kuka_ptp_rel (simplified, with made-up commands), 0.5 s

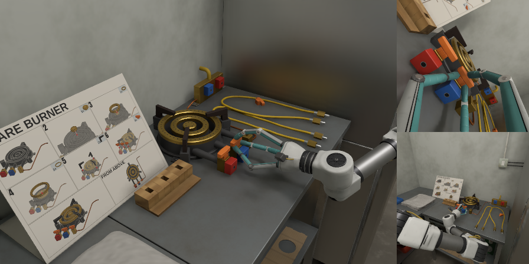R joints 38 55 -71 108 -40 -64 166, 705 -288 879, 97 -19 -12, -11 -87 49, 19, tips 0 -14 198, 13 9 199, -13 12 199. Torso joints 287. Base. Camera 429 585 1489, 36 -77 -53, -91 -42 0

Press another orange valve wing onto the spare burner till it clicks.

PTP_REL {A1 -2.90, A2 -0.84, A3 4.30, A4 -0.02, A5 -0.20, A6 1.49, A7 -2.09}
GRIP(22.6)
SET_thumb({thumb_x 0.0, thumb_y 7.0, thumb_z -4.2})
SET_index({index_x -4.8, index_y -4.3, index_z -3.8})
SET_middle({middle_x 6.2, middle_y -2.3, middle_z -3.7})
